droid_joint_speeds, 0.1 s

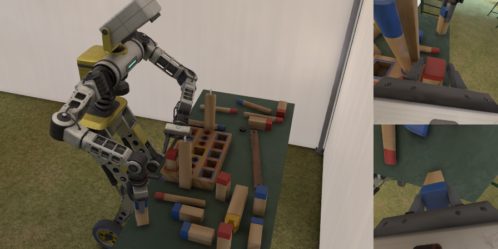R joints 104 86 -122 89 -89 73 -30, 363 -528 106, 0 0 -100, 54 -84 0, 45. L joints 56 5 -82 87 -106 34 -21, 378 -227 131, 1 -86 -51, -100 -1 -1, 56. Torso joints 367. Base. Camera 830 -1422 1162, -25 78 -57, 95 31 0

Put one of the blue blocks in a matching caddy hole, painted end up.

[-0.02, -0.69, 0.21, -0.51, 0.29, 0.21, 0.44, 0.71, 0.25, 0.36, 0.20, 0.59, 0.03, 0.29, 0.33, 0.49, -0.001, 0.000, 0.000, 0.00]
